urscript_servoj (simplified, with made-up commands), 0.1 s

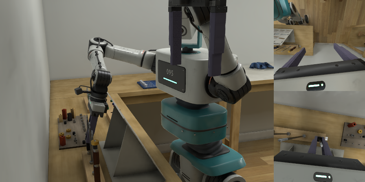R joints 108 36 -112 118 82 -74 -87, 446 -143 105, 26 -5 -96, -19 -98 0, 18. L joints 150 5 112 45 29 115 128, 383 485 508, 0 0 -100, 0 100 0, 128. Torso joints 386. Base. Camera 770 1033 635, -41 -87 -27, -90 43 -2
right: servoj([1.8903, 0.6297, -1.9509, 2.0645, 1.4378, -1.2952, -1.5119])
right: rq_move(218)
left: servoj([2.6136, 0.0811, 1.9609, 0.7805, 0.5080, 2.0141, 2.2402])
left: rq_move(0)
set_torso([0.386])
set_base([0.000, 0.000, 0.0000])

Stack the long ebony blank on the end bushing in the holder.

right: servoj([1.8899, 0.6327, -1.9513, 2.0670, 1.4349, -1.2931, -1.5115])
right: rq_move(197)
set_base([0.000, 0.000, 0.0001])
